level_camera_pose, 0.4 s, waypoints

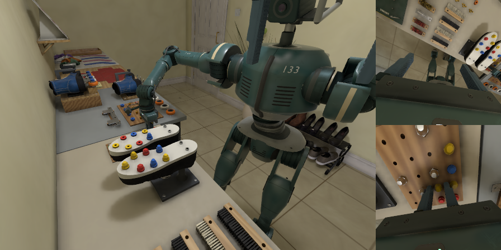R -182 496 747, 1 100 -1, -53 1 85, 26. L 136 46 225, 0 100 0, -74 0 68, 110. Base. Camera 527, 0 52 86, 100 -1 0
R455624437501600499447501585026 L534512306500600500426500568110 B500500500

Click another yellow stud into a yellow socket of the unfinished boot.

R454624437501600500447500585002
